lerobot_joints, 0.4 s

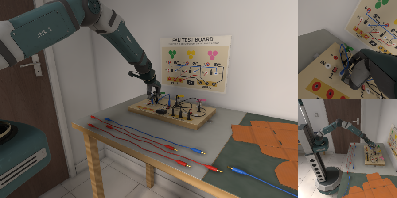R joints 13 56 74 12 13, 765 -141 58, 6 13 -99, 92 -40 0, 0, tips 17 37 106, 20 53 107, 6 43 72. Torso joints 597. Base. Camera -124 -415 364, 90 30 -31, 31 -95 -3
{"j1.pos": 13.1, "j2.pos": 55.9, "j3.pos": 73.8, "j4.pos": 12.3, "j5.pos": 13.4, "grip.pos": 0, "thumb_x.pos": 17.4, "thumb_y.pos": 36.6, "thumb_z.pos": 105.6, "index_x.pos": 19.8, "index_y.pos": 52.9, "index_z.pos": 107.2, "middle_x.pos": 6.3, "middle_y.pos": 43.3, "middle_z.pos": 72.0, "t1.pos": 596.5, "forward.pos": 0.0, "left.pos": 0.0, "turn_left.pos": 0.0}

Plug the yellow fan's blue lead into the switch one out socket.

{"j1.pos": 12.7, "j2.pos": 56.2, "j3.pos": 73.4, "j4.pos": 13.0, "j5.pos": 13.1, "grip.pos": 0, "thumb_x.pos": 20.8, "thumb_y.pos": 59.8, "thumb_z.pos": 90.3, "index_x.pos": 24.3, "index_y.pos": 31.9, "index_z.pos": 91.3, "middle_x.pos": 6.3, "middle_y.pos": 43.4, "middle_z.pos": 67.4, "t1.pos": 596.4, "forward.pos": 0.0, "left.pos": 0.0, "turn_left.pos": 0.0}
